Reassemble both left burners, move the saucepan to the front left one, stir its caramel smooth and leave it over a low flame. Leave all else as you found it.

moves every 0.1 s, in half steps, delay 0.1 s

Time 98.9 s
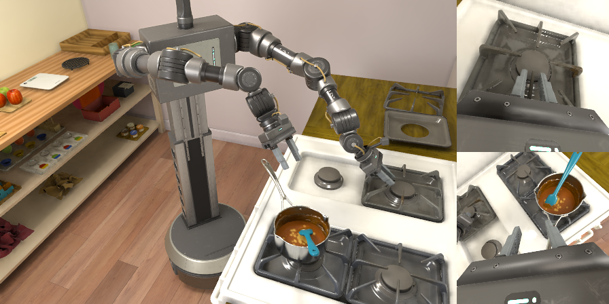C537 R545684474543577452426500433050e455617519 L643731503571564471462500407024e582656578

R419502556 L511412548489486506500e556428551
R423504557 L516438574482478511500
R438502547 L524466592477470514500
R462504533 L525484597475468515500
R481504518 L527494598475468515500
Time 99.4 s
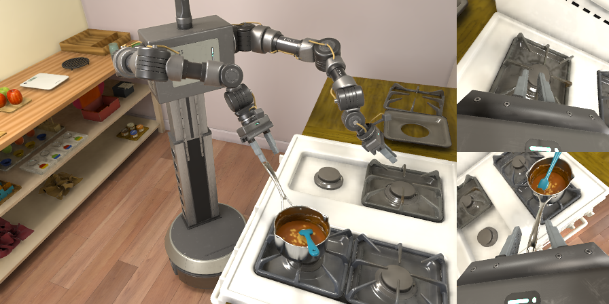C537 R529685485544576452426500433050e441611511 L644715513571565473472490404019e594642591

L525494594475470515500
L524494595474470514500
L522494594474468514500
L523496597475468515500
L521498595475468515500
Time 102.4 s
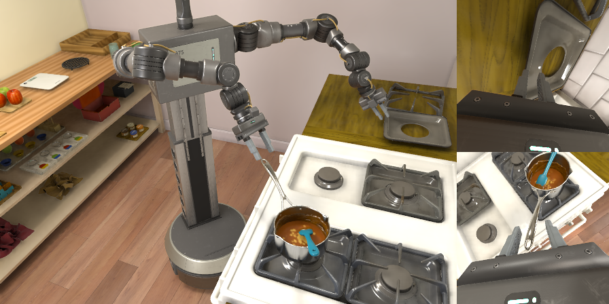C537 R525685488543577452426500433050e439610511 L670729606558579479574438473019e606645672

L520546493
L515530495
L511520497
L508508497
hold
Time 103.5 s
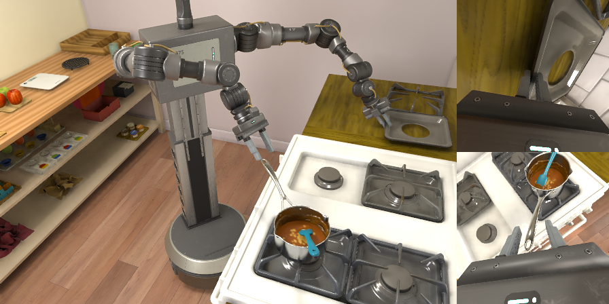C537 R525685488543577453426500433050e439610511 L674738604558579479574438473012e608649665

hold
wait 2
L500482500497500497500
L500460500497500492500
L503426500494500483500
L500402497492500479500
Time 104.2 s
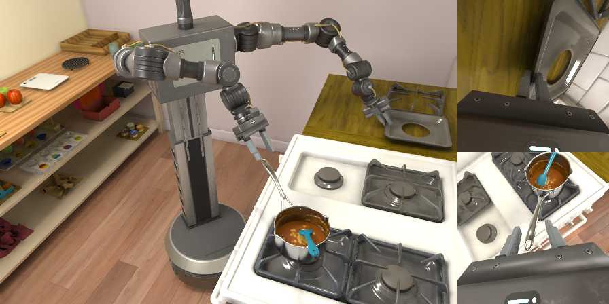C537 R525686488543577453426500433050e439610511 L675735604560577478572436474011e608648667

L493388490490500475500
L476394478490500475500
L446430458
L418468438497502492500
L402494426
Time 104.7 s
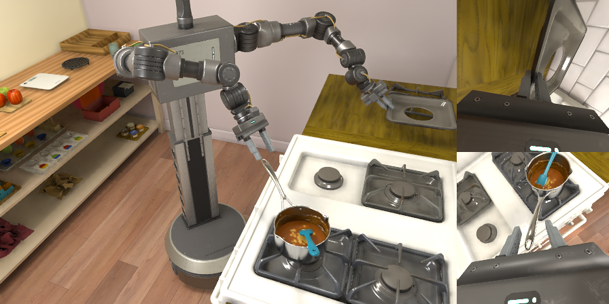C537 R525685488543577452426500433050e439610511 L672714602572564474560423478010e605643676

L400502425e520502437
L399504427500502500500
L399502427
L394506430
L398504431500502500500
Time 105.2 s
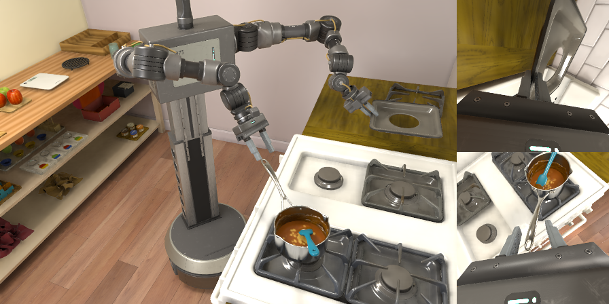C537 R525685488543577453426500433050e439610511 L647713584573563473559422478010e609644661

L414502440e506496372
L431502453500502500500e499482388
L443502461e492450384
L442502466e479430372
L429500456e456404329
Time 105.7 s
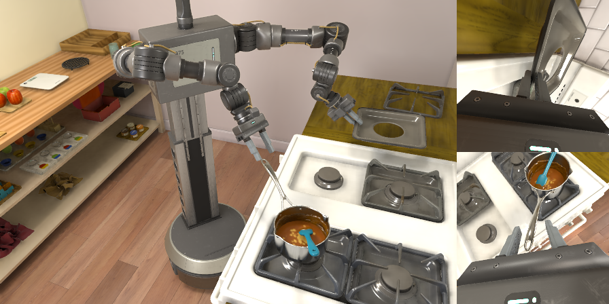C537 R525686488543577453426500433050e439610511 L628714571572563472559423478010e610642634

L413500450e425404301
L403496441501502499500e393414291
L395498439e377440311
L391500441501502499500e364462332
L390502442e366478359
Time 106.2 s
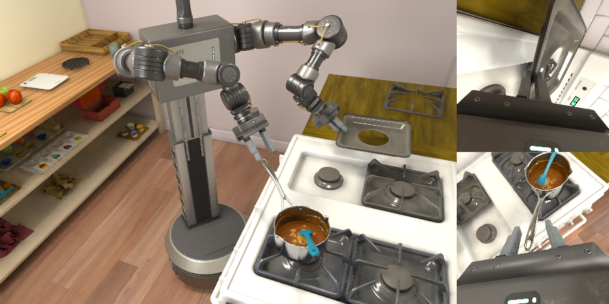C537 R525685488543577453426500433050e439610511 L611714560572563471559422477010e592622591

L391500444e368488384
L390502443e365492401
L390504442e365492417
L393504442500502500500e368494433
L399520448e384508446
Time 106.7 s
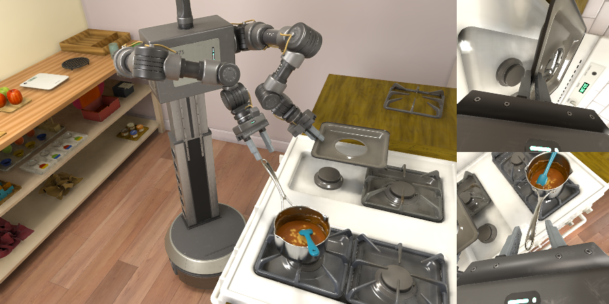C537 R525685488543577453426500433050e439610511 L582715545572563472559422477010e560618564

L412542457501504501500e405532456
L439570471500502503500
L467584486502502504500
L489580498
L497560500500502503500
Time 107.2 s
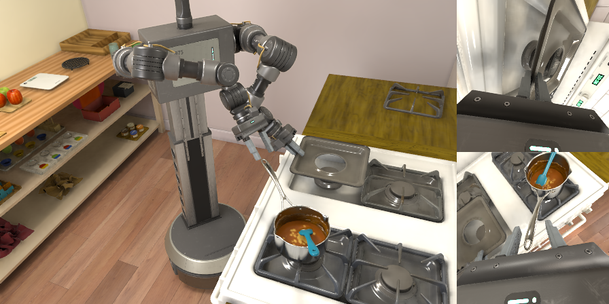C537 R525685488543577453426500433050e439610511 L564726536571565472560424475010e541627554

L499532501
L499512501499500501500
hold
hold
hold
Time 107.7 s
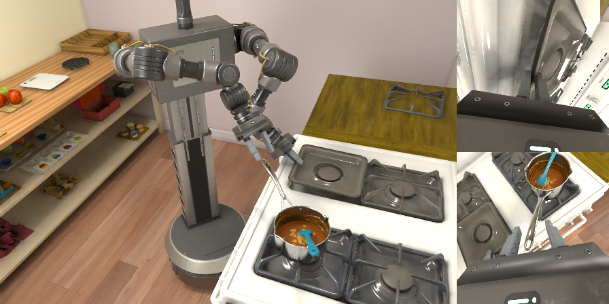C537 R525685488543577453426500433050e439610511 L564734536569566471561425475010e542635553

hold
hold
L501502501503498503500
L504506501506498508500
L506508500508498512500
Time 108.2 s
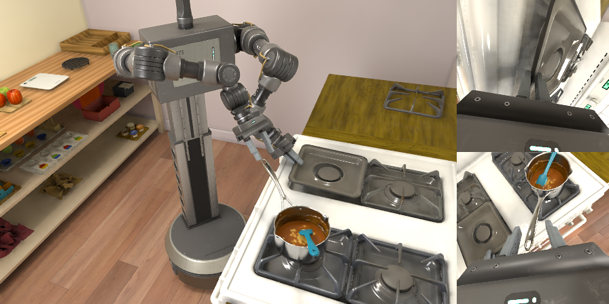C537 R525686488543577453426500433050e439610511 L564735536569567471562425475010e543634553

L507508498505500513500
L507506498503500508500
L506506500502500507510
L501506499502498504506
L501506499
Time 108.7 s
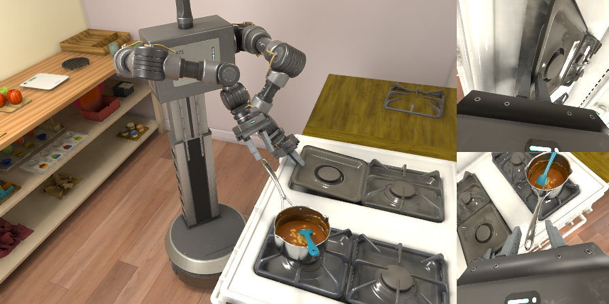C537 R525685488543577452426500433050e439610511 L565736536563573475567432472010e549632556

hold
L503500500501500501500
L501498501
hold
hold
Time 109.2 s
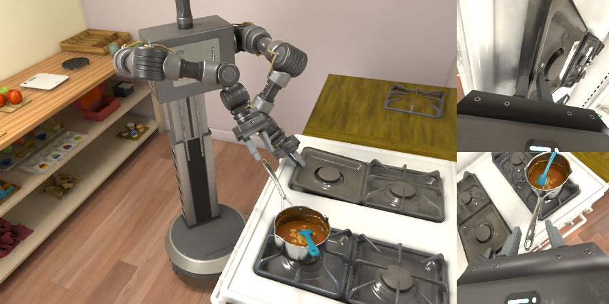C537 R525685488543577453426500433050e439610511 L565737536562574476569433472016e551632556

hold
hold
hold
L496500502503500508500e533502514
L493500502505500518500e565498530
L493502505510500528500
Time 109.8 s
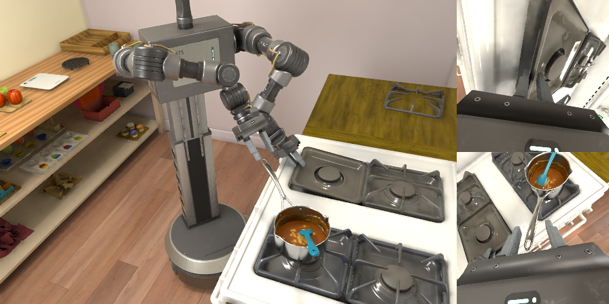C537 R525685488543577453426500433050e439610511 L565737536560576477571436471016e552632557

L493502505513502533500e586490549
R501500501 L493502502513502536500e595500560
L494502500513500536500e593510564
L496502502511500532500e576518556
L496500502510500525500
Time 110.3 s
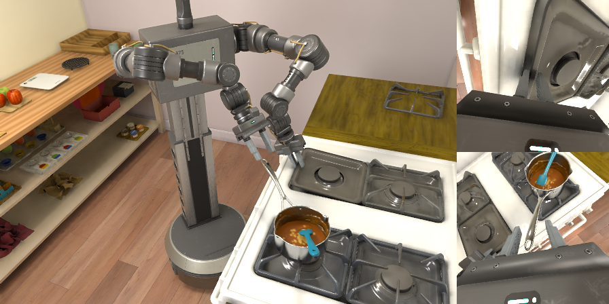C537 R525685488543577453426500433050e439610511 L563737536537592485585460466016e573632569

L492500503506502514500
L487500505
L486498506500500500500
L486492506498500496500
L486476506495500487500
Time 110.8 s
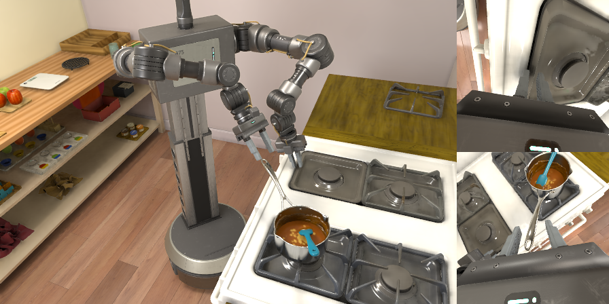C537 R525685488543577453426500433050e439610511 L562737537529595488588469464016e579633574

L485460505492500479500e458466469
L480446507487500472500e434454456
L478440507487500469500e416446450
L480448507489500474500e416450456
L487462505493498480500e428462466
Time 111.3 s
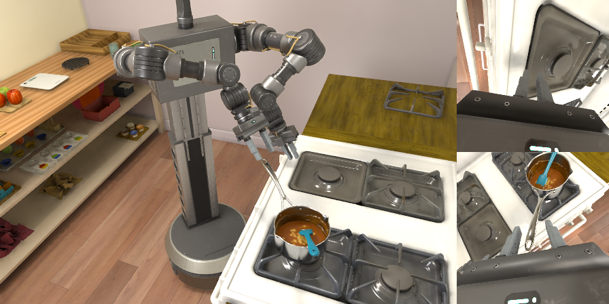C537 R525685488543577453426500433050e439610511 L558728539544588481581453466016e568625566

L494480503497498489500
L500492503
hold
L501500501
hold
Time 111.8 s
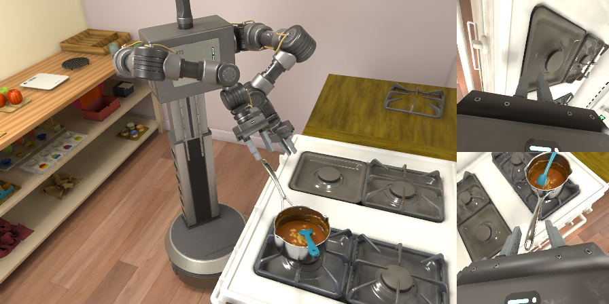C537 R525685488543577453426500433050e439610511 L556723539552583479577444469016e558620562

hold
hold
hold
R483500506500502500500 L514498508503504497514
R462500512500506500500 L532496516504510496500
